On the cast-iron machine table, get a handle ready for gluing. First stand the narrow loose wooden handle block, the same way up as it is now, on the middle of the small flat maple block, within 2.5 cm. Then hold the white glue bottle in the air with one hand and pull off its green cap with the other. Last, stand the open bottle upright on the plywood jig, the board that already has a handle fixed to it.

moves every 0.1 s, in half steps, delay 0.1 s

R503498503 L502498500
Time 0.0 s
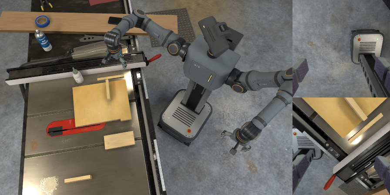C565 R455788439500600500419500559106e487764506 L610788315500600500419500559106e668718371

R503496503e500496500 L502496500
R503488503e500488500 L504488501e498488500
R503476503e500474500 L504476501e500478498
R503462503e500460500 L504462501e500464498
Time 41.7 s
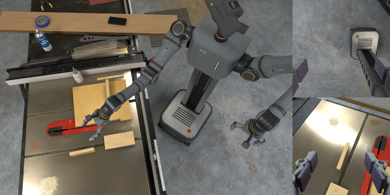C565 R423787331436566461448500585080e505780413 L610758315500600500419500559106e669685371

R501550504e500550500 L501550504e495548497
R501546504e498546500 L501546504e492546498
R501546504e498546500 L501546502e492546498
R501550502e498548500 L501548502e493548496
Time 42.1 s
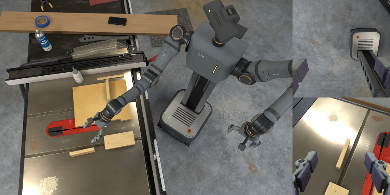C565 R423796331436566460448501585080e505789413 L610767315500600500419500559106e669694371

R501548502e499546498 L501548502e492548498
R501548502e499548498 L501548502e494548499
R501548502e498548500 L501550502e494548499
R501548502e498548500 L501548504e494548499
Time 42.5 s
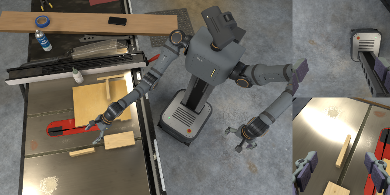C565 R423805331436566460448501585080e505799413 L610776315500600500419500559106e669704371

R501550502e498548500 L501548504e494548499
R501550502e498548500 L501550504e494548499
R499548504e498548500 L501548502e492548498
R499550504e498548500 L500550502e493550496
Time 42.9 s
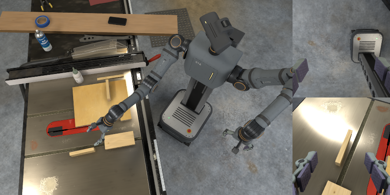C565 R423815331436566460448501585080e505808413 L610786315500600500419500559106e669713371

R499548504e498548500 L500550502e492548498
R501548502e498548500 L501550504e494548499
R501548502e498548500 L501548502e494548499
R501548502e498548500 L501546502e494548499
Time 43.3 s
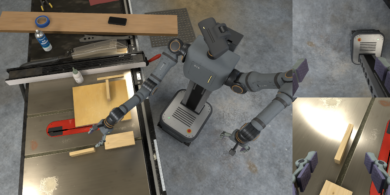C565 R423824331436566460448501585080e505817413 L610795315500600500419500559106e669722371

R501548502e498548500 L501548502e494548499
R501548502e498548500 L501550502e495548497
R501548502e498548500 L501548502e495548497
R501544502e498546500 L501544502e494546500
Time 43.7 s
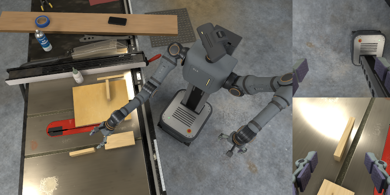C565 R423833331436566460448501585080e505826413 L610804315500600500419500559106e669731371

R501536502e497542497 L501536504e491544504
R500524502e497530497 L501524504e491532504
L501512504
R499502504
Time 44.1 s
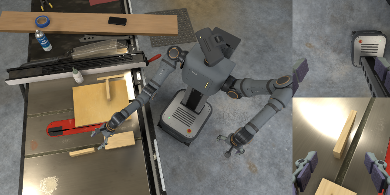C565 R423837331436566460448501585080e505832412 L610808315500600500419500559106e668738372

hold
hold
R501500502
L500500502
R501500502500498500480
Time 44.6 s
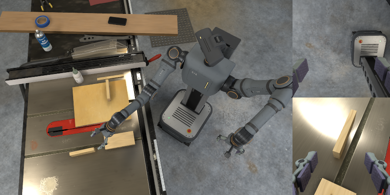C565 R423837331436566461448500585080e505833413 L610808315500600500419500559106e668738372

R498504500
R491514496498500501500
R481530487497502503500
R470548478497502505500
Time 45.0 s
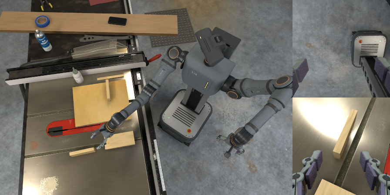C565 R422840330436565460448501585060e505832413 L610808315500600500419500559106e668738372

R464562470496500507500
R462568470496500507500
R469560476
R477550484497500503500
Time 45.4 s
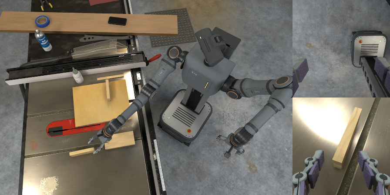C565 R415852324433563459448500585060e503827411 L610808315500600500419500559106e668738372

R486534490
R493522496
R496510499
R500504502
